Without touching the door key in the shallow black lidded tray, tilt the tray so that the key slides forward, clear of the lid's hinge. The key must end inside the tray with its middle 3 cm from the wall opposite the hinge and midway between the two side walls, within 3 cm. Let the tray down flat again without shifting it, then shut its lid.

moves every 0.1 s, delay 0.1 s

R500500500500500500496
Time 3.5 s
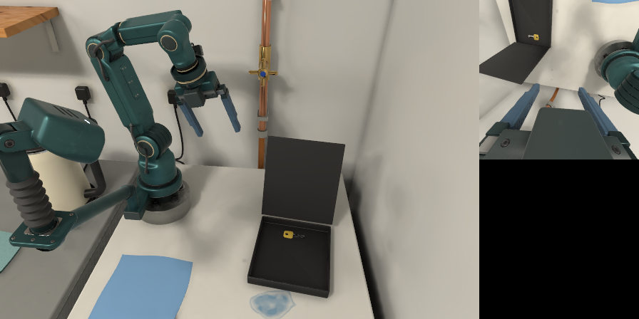C535 R486603424529593521405525521080

R503503496
R506509490501500501491
R513518481502500503500
R520528472504500505491
R526536465504500506500
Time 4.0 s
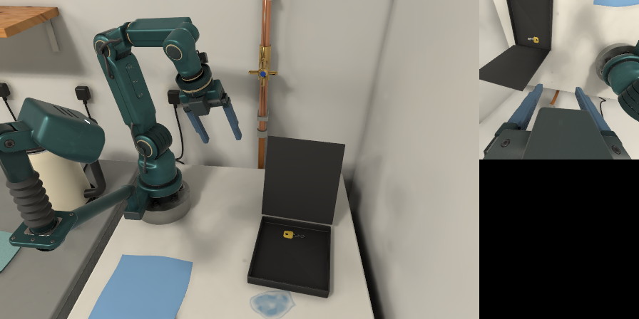C535 R491608418526594523405521521058

R528541463505500507490
R528545464504500506500
R527548467504500506491
R526551471504500506500
R524554477504500506492
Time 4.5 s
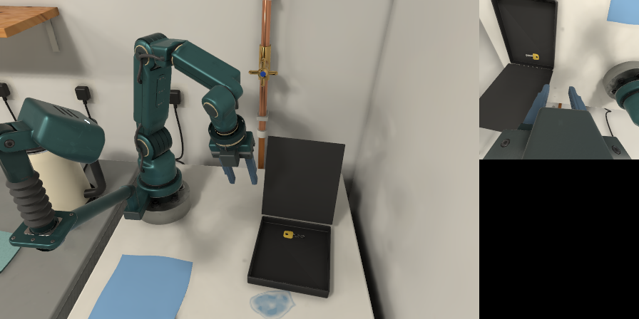C535 R503628403516594531403509522039

R521555485504500506500
R517554494504500506500
R512545500
R507533504501500502500
R504519504500500501500
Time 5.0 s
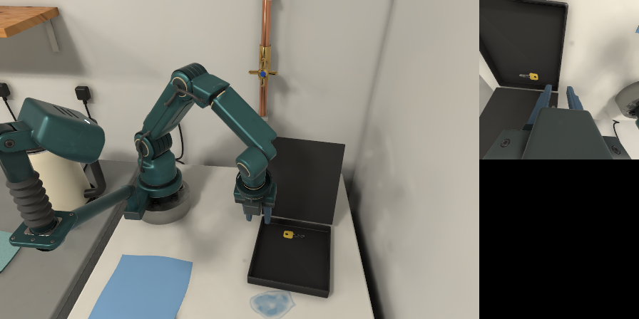C535 R509650400509593537402500522031

R502509503
hold
hold
hold
R500505502500501500497
R500511504500501500493
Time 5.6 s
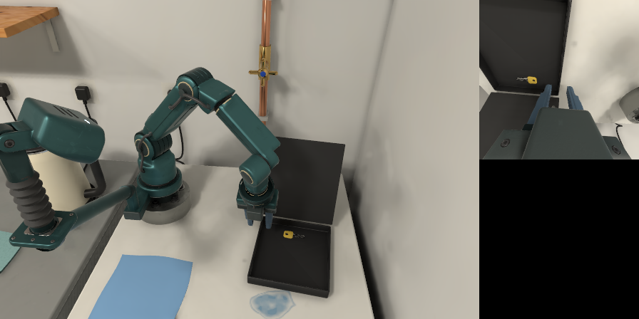C535 R510652401508593537402500522030

R501517507
R501520508
R501517507
R501512505
R501507503
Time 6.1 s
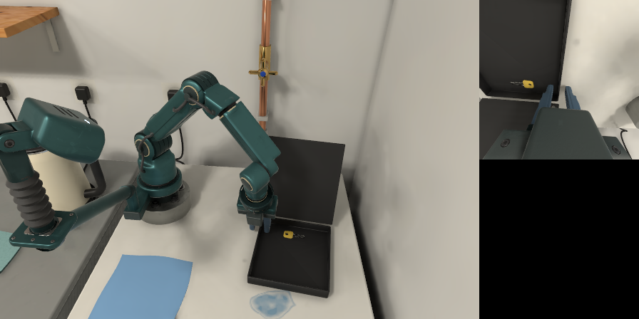C535 R510659403508593537403500523024

R500503501500500500497
R500501501500500500497
R500500500500500500477
hold
hold
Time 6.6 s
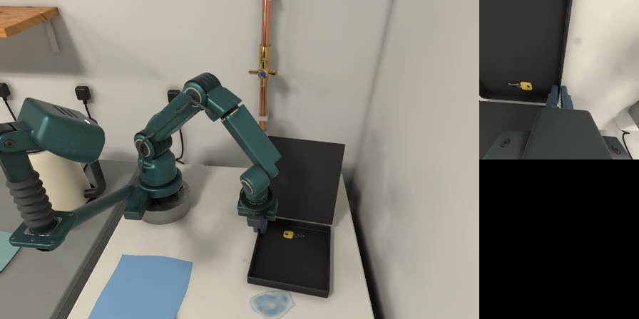C535 R510661404508593537403500523003

hold
R500496500503500499500
R500491499506500498500
R500483498512500497500
R499477496517500496500
R499474494519500496500
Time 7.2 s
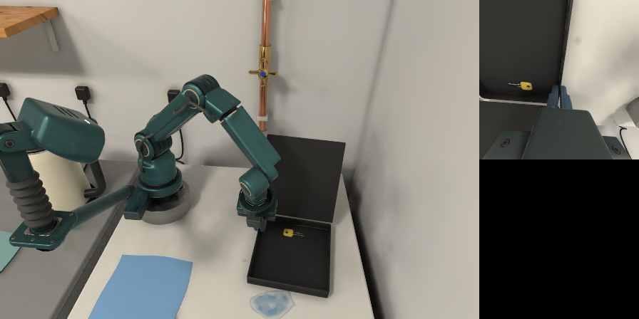C535 R510657404510589545402500522004

R499474493519500496500
R499478493516500496500
R499485495511500497500
R500495499504501499500
R500504502496501500500
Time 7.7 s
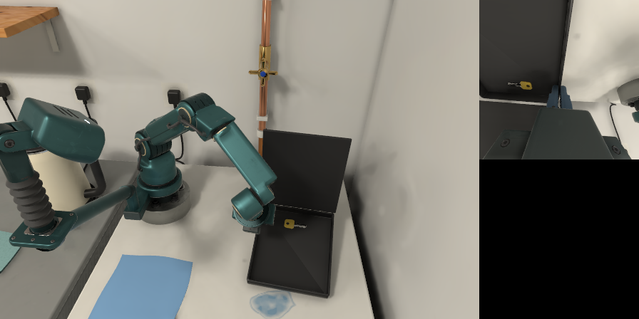C535 R510648401514575564402500522004

R501513505490500502500
R501519506485500503500
R501523507482500504500
R501524506482500504500
R501519504486499503500
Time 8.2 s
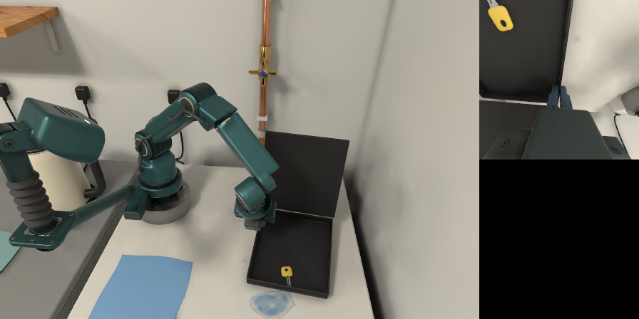C535 R510656403511587547403500523004

R501512502490499502500
R500505501
R500502500
hold
hold
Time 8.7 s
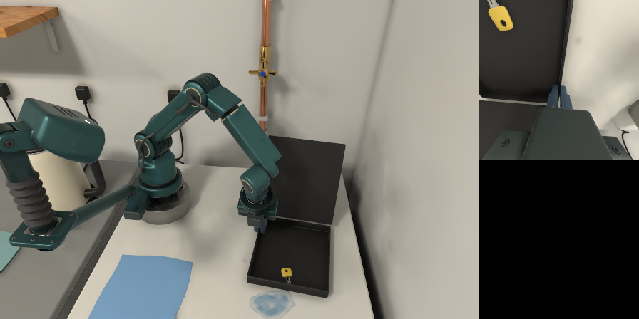C535 R510660404508593537403500522004

hold
R500500500500500500518
hold
hold
hold
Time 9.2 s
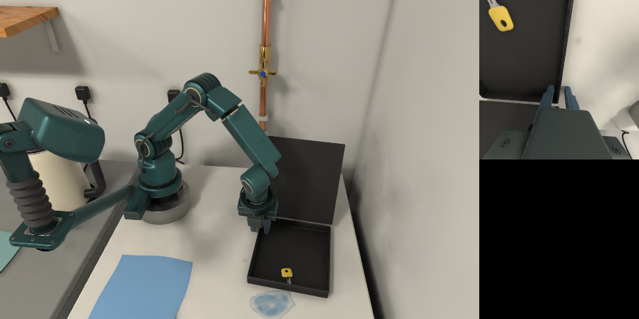C535 R510660404508593537403500522022

R500497499499498498503
R500491497498496496500
R502482495496492493505
R505473494494488490500
R508467495493485488506
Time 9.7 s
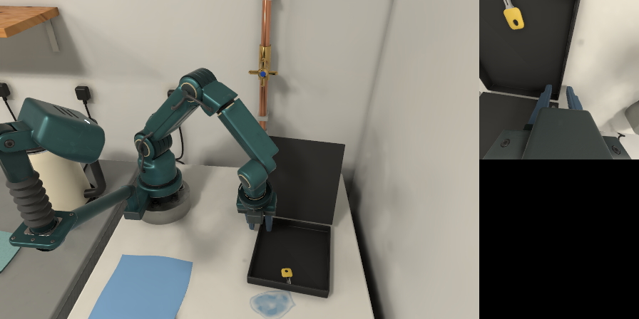C535 R511656403511593534401506516030

R511465497492484487500
R513464498492484486505
R514464500492484486500
R515465501493484486505
R516465503493484487500
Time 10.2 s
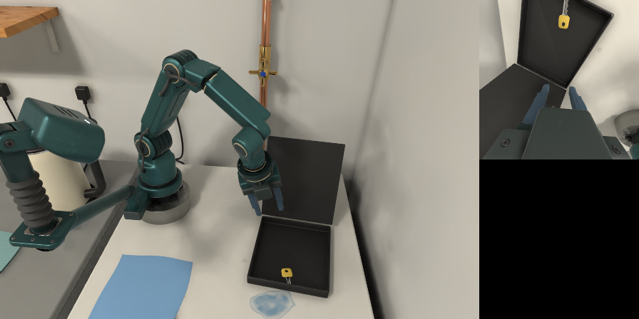C535 R516640402524593527404527490046

R517465504493484487505
R518465504492484486500
R519466505492484486506
R519467506492484486500
R520467508493484486505
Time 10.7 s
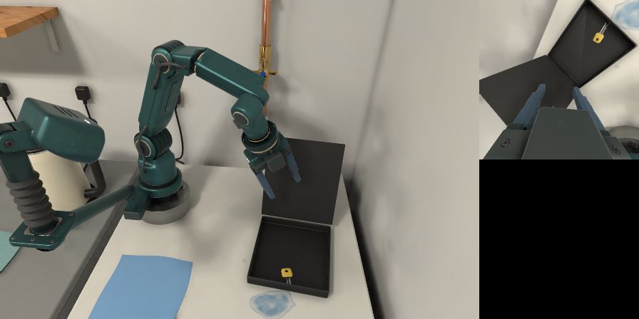C535 R524625403537590523418543463057

R520467509493484486500
R521468510493484486505
R522469511492484486500
R523473514492484486505
R524478517493485486500
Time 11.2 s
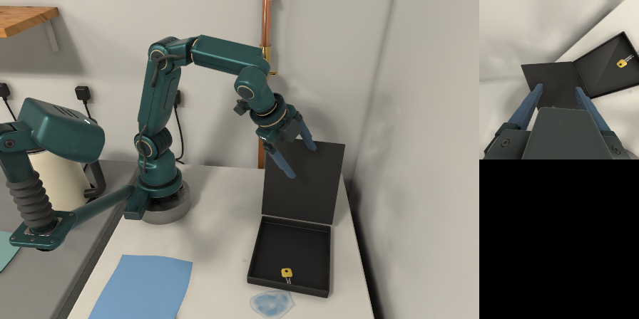C535 R534609408551583523443552437072

R520487517494487488500
R514497513495490491500
R507503508497494495500
R502504504
R500502501500499499500
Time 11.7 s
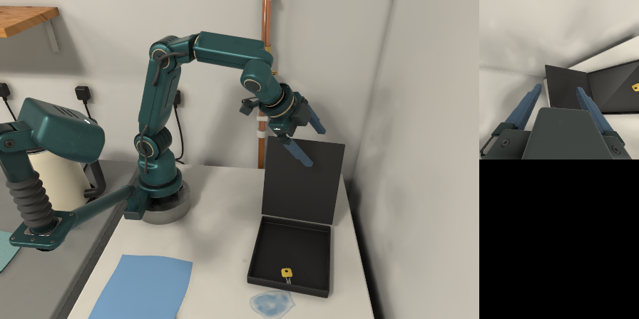C535 R540607413557578525459554426072

hold
R500500500
hold
R501506503
R503516508
R504525512
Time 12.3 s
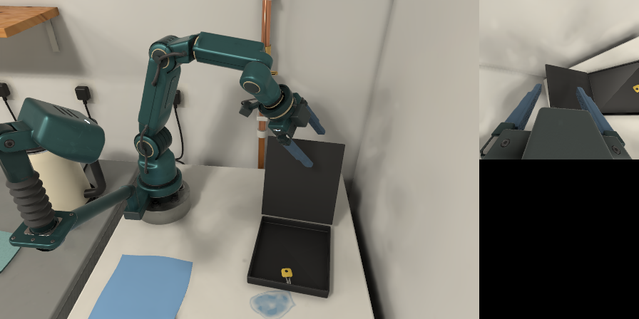C535 R540608414557578526460554426072

R504528513
R501521507500500500496
R499509498
R496498485500500498495
R494492471499499497500
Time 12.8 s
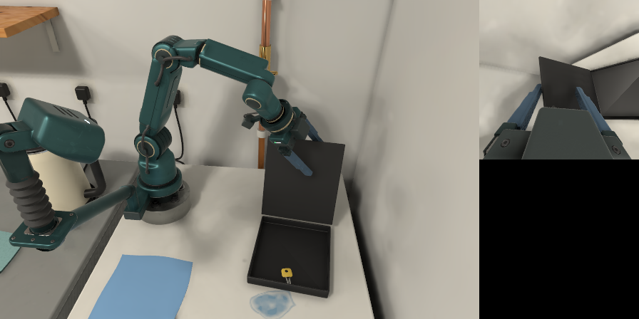C535 R541617417557578526460554426068

R491491459498497496489
R489494451496496496500
R488501446496495495488
R488508444495495494500
R488515444495495494495
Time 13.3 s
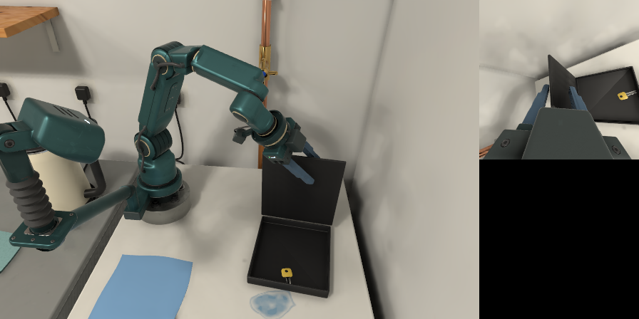C535 R537615397561575526468554422040

R488523446495496494500
R489530451495496494500
R490537456495496494500
R491542461495497495500
R492545465497499496500
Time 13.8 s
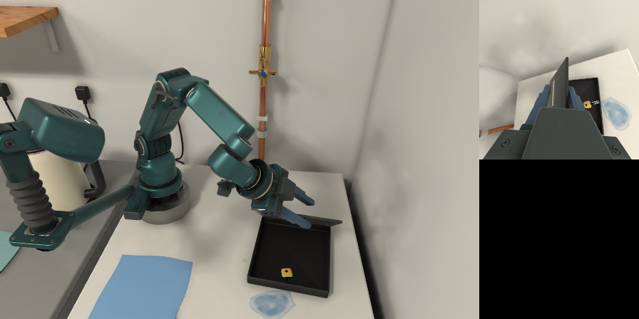C535 R532627375566570526479551417035

R493547470499501497500
R494547474499501497500
R495544480499502498500
R497538486499502498500
R498530492
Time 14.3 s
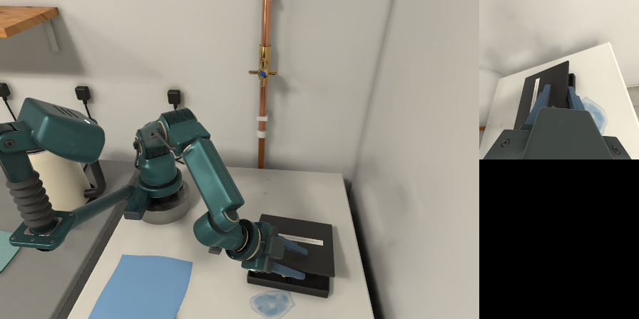C535 R529646363570567525481550416035

R499524495499501499500
R499517496
R499511495
R499506495
hold
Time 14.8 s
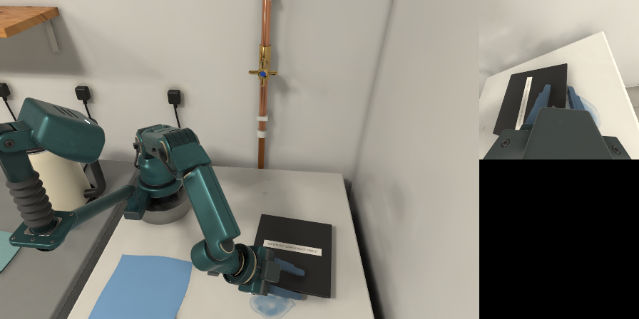C535 R528656361571566523481550416035

hold
hold
R499494496
R498487492500500500510
R498475491
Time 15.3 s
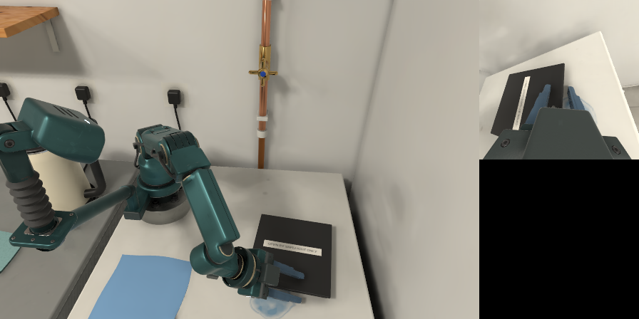C535 R528655359571567523481550415041

R499465494500500500515
R499457497
R500455499500500500504
R500462500
R500472500
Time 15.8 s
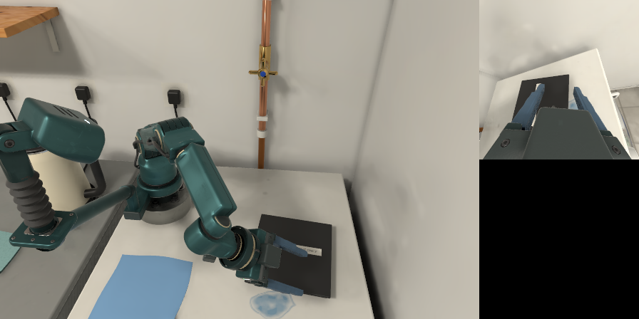C535 R527638357571567523480550415060

R500485500
hold
hold
hold
hold
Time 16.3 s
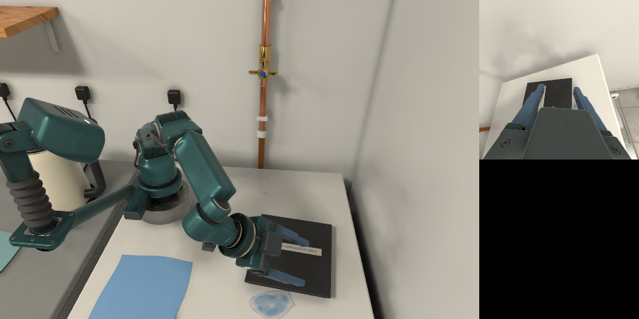C535 R527634357571567523480550415060

hold
hold
hold
hold
hold
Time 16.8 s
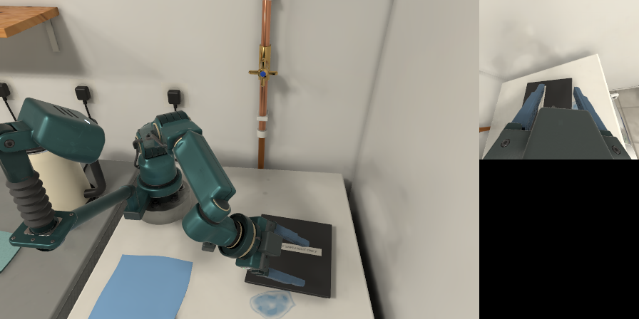C535 R527634357571567523481550415060

done
